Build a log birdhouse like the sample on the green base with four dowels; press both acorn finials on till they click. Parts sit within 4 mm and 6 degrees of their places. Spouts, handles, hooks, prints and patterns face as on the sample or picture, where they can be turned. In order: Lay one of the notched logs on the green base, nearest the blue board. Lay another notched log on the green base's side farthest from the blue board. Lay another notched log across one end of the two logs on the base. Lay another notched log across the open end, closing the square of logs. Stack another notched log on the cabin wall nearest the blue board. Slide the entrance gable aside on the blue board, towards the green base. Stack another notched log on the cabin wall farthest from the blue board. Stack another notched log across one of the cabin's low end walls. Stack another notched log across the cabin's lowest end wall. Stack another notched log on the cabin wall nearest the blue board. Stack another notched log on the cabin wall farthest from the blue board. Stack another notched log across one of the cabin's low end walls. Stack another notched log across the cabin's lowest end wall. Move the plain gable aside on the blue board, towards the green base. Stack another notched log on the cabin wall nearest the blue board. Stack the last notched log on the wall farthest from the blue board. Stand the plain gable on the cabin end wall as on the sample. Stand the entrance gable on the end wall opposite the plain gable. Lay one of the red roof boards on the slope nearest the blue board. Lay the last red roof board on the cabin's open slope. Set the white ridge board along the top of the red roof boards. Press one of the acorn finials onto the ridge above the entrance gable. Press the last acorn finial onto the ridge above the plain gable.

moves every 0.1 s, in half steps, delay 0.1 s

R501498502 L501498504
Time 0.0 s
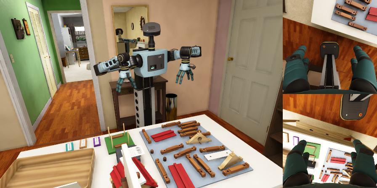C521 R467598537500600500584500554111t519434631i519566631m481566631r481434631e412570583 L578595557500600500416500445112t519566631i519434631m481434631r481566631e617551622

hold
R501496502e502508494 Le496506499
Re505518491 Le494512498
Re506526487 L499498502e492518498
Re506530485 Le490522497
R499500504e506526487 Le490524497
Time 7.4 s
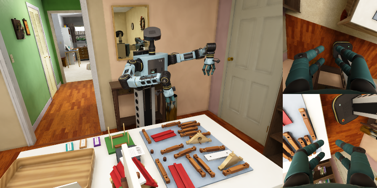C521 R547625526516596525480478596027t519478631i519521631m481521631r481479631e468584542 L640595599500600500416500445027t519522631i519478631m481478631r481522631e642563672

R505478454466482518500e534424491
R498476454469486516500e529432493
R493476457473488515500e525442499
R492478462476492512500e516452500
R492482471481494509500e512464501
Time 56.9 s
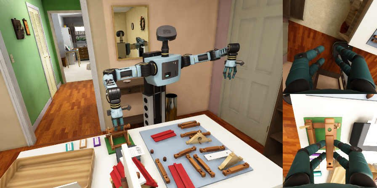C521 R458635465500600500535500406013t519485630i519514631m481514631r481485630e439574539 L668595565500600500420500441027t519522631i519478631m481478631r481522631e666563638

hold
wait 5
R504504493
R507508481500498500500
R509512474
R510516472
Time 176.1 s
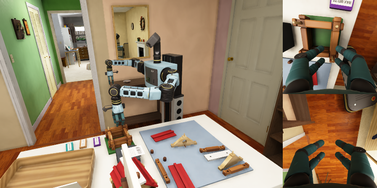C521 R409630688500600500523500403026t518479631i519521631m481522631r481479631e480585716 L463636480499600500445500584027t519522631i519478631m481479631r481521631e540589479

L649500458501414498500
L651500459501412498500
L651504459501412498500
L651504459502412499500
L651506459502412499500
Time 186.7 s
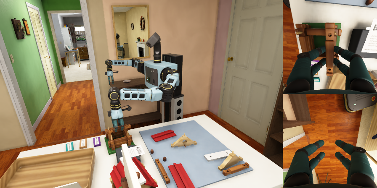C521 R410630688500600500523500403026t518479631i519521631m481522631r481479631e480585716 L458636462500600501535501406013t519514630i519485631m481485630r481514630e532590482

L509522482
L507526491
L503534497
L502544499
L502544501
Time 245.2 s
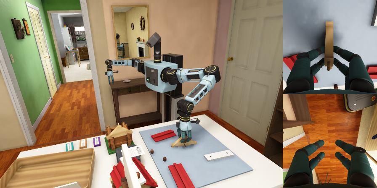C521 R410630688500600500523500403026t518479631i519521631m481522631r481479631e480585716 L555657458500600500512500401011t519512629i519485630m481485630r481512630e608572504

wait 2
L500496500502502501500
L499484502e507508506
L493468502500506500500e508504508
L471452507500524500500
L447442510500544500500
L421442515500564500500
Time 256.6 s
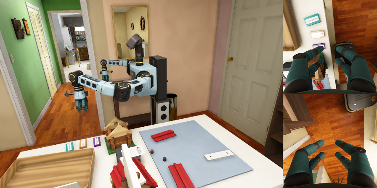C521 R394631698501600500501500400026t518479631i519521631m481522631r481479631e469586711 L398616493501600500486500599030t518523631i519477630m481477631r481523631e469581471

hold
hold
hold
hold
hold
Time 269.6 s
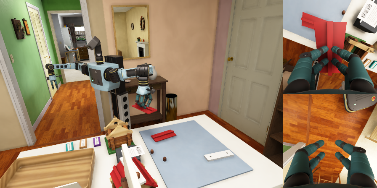C521 R261630671500600500551500414026t518479631i519521631m481522631r481479631e318586720 L497611484495600496423494436006t518511630i519489631m481489631r481511631e506573560

L429538486467528543500
L419544484465532551500
L416548483466534555500
L418546481468532555500
L428540484474528549500
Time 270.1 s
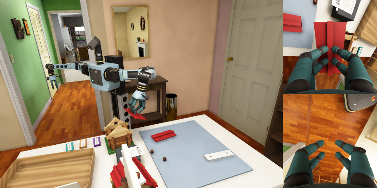C521 R260630671500600500551500414026t518479631i519521631m481522631r481479631e318586720 L481620480461590480420457458006t518511630i519489631m481489631r481511631e509582566

L440532485478522542500e500554506
L455524490485518531500
L471516494490512522500
L484510498
L492504498t500470482i500544462m500543463
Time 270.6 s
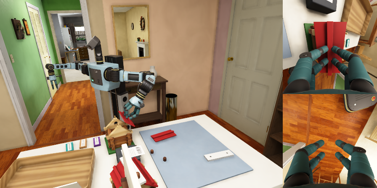C521 R261630671500600500551500414026t518479631i519521631m481522631r481479631e318585720 L471625478441577477427437473006t518511630i519489631m481489631r481511631e509589566

hold
hold
hold
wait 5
L498508501
L492520500
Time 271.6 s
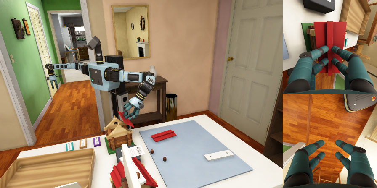C521 R261630671500600500551500414026t518479631i519521631m481522631r481479631e318585720 L471625478440577477428436473006t518511630i519489631m481489631r481511631e509590566

L488532497
L485540496
L487536496
L490530497
L494522498
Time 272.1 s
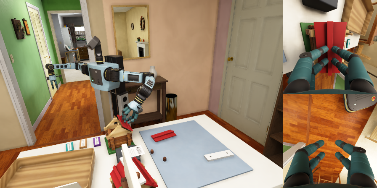C521 R260630671500600500551500414026t518479631i519521631m481522631r481479631e318585720 L468632477440577477428436473006t518511630i519489631m481489631r481511631e508590565

L496516499
L496510501
L498506501
hold
hold
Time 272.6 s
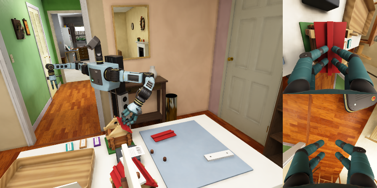C521 R260630671500600500551500414026t518479631i519521631m481522631r481479631e318585720 L468634477440577477428436473006t518511630i519489631m481489631r481511631e508590565

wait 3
L502500501
hold
hold
Lt500484493i500526485m500526485r500474486
Lt500499500i500499500m500499500r500499500
Lt500502500i500498500m500498500r500502500
L500502500t500504500i500496500m500496500r500504500
Lt500507499i500493499m500493499r500507499
Lt500507500i500493500m500493500r500507500
Lt500504500i500495500m500495500r500507500
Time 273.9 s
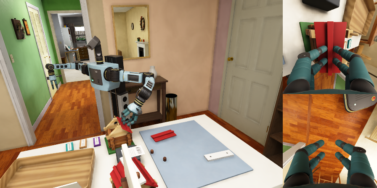C521 R261630671500600500551500414026t518479631i519521631m481522631r481479631e318585720 L468634477440577477428436473021t518519631i519482631m481482631r481518631e508590565

Li500498500r500505500
Lr500504500
hold
L506492502i500501500m500501500r500501500
L513480506t500496499i500507498m500507498r500493499
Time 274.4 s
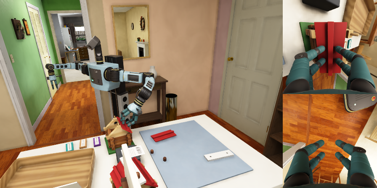C521 R261630671500600500551500414026t518479631i519521631m481522631r481479631e318585720 L468634477440577477428436473024t518520631i519480631m481480631r481523631e508590565

L525462507501494498500t500492498i500513496m500513496r500487497
L539444511504484493500t500490497i500515495m500515495r500484495
L554450509508466488500t500503501i500495501m500495501r500502501e507478527
L570476509512448480500i500490503m500490503e508474540
L583508509517432476500e507468543
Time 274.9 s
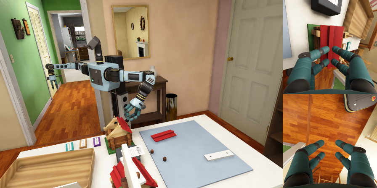C521 R260630671500600500551500414026t518479631i519521631m481522631r481479631e318586720 L476627478449581471429441460015t518517630i519486629m481486629r481515630e509587570

L591532509520424474500e504458537
L593544507523420475500e502458523
L595550508527420478500
L596550506528420481500
L596552506531420484500
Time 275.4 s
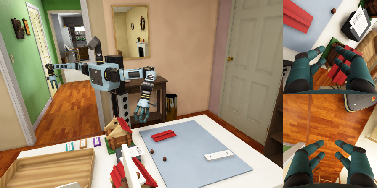C521 R260630671500600500551500414026t518479631i519521631m481522631r481479631e318585720 L495635479480592467455461420022t518519631i519481631m481481631r481519631e510579573

L596554504533420486500
L596554504534420489500e489486449
L596554504535420493500
L596552504534422497500
L590548504531426500500
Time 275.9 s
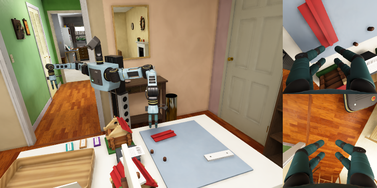C521 R261630671500600500551500414026t518479631i519521631m481522631r481479631e318586720 L515645480500599485504485401022t518519631i519481631m481481631r481519631e508576563

L578542505526436503500
L561534505522450504500
L543524504516464502500
L527514501510478501500
L512506501504488499500
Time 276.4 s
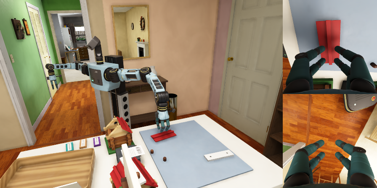C521 R261630671500600500551500414026t518479631i519521631m481522631r481479631e318586720 L527652481500600500537500407022t518519631i519481631m481481631r481519631e504579552

hold
L502500501500498500500
hold
hold
hold
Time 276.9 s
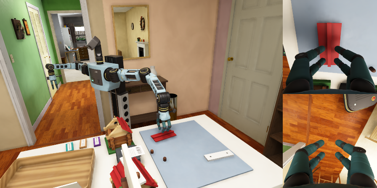C521 R261630671500600500551500414026t518479631i519521631m481522631r481479631e318586720 L528652481500600500539500408022t518519631i519481631m481481631r481519631e503579551

hold
hold
L499498502
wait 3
L499514502
L499528504
L499538504
L499542502
L498538501
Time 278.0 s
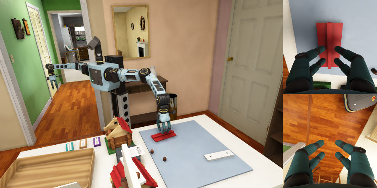C521 R261630671500600500551500414026t518479631i519521631m481522631r481479631e318586720 L528657481500600500539500408022t518519631i519481631m481481631r481519631e503581550

L498532501
L499520502
hold
hold
hold
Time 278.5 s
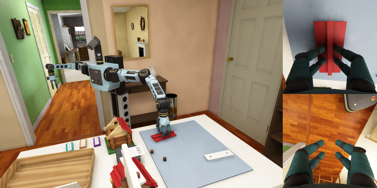C521 R260630671500600500551500414026t518479631i519521631m481522631r481479631e318586720 L528662482500600500539500408022t518519631i519481631m481481631r481519631e503582549

hold
Lt500496500i500504500m500504500r500496500
hold
Lt500496500i500504500m500504500r500496500
Lt500496500i500504500m500504500r500496500
Lt500496500i500504500m500504500r500496500
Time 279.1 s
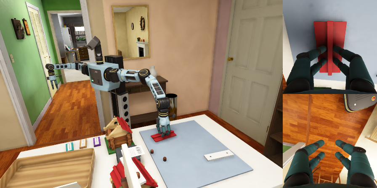C521 R260630671500600500551500414026t518479631i519521631m481522631r481479631e318586720 L528662482500600500539500408014t518515631i519485631m481485631r481515631e503582549

Lt500496500i500504500m500504500r500496500
Lt500498500i500505500m500504500r500496500
Lt500494498i500509497m500509497r500491497
Lt500482491i500527485m500527485r500473485
Lt500472482i500540470m500539470r500460470
Lt500470479i500542465m500542465r500458465
Lt500471481m500541466
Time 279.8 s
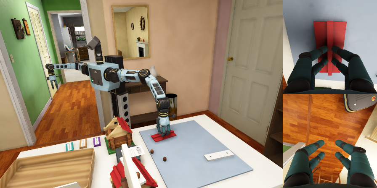C521 R260630671500600500551500414026t518479631i519521631m481522631r481479631e318586720 L528662482500600500539500408006t518511630i519489630m481489630r481511630e503582549

Lr500459466
Lr500459467
hold
Le497490497
Le493480488
Le489472487
